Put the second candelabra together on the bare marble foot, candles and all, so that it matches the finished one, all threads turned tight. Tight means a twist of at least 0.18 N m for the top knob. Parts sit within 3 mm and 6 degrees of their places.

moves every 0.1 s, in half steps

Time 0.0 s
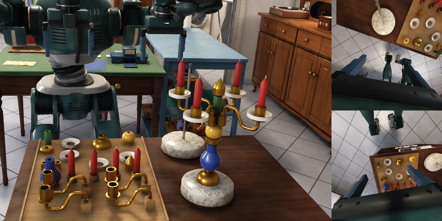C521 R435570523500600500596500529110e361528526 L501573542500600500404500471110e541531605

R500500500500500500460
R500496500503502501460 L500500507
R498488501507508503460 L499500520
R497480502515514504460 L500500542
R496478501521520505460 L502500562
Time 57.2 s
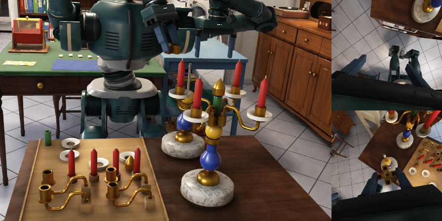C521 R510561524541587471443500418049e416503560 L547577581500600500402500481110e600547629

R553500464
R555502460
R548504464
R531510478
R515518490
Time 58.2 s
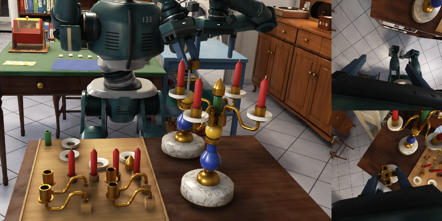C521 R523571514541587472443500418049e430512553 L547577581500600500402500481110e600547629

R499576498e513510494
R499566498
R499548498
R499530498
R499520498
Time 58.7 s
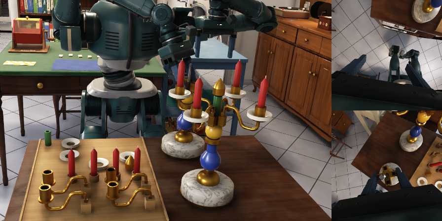C521 R523586514541587472443500418049e433514551 L547577581500600500402500481110e600547629

R499510498
hold
hold
R499506498500500500513
hold
hold
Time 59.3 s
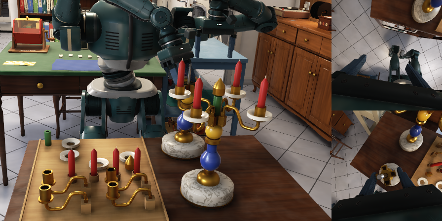C521 R523588514541586471443500418061e433514551 L547577581500600500402500481110e600547629

hold
hold
hold
hold
R492496506500496500500
R480490514500492500500
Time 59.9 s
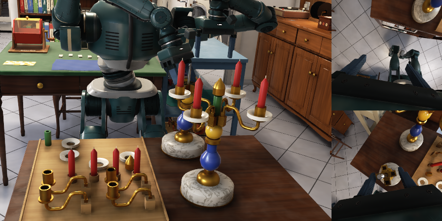C521 R522587515542587472444500417062e432514551 L547577581500600500402500481110e600547629

R459484521499486498500
R435484523499478498500
R415496515498472497500
R403512501498470497472
R399524492501470497500
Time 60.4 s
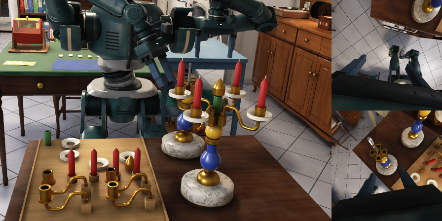C521 R504586519548585480462500408059e409513548 L547577581500600500402500481110e600547629

R399530484501470497500
R400532482499470496500
R400532482498470497500e393566496
R400532482499470498500e402566507
R400532482501470497500e411568513
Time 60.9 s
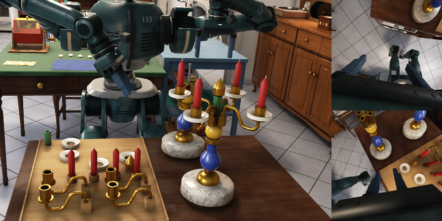C521 R477594515555583494489500401034e379530546 L547577581500600500402500481110e600547629

R400532482501470497500
R400532482501470497500
R400532482501470497500
R400532482501470497500
R400532482499470496500
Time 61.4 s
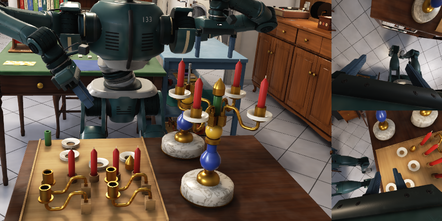C521 R449603510557581510517500401034e360547552 L547577581500600500402500481110e600547629

R398532483501470497500e470530520
R398532483501470497500e478522518
R404530484501470497500e488520508
R409530485501472497500e493516505
R422524486501476497500e499516498
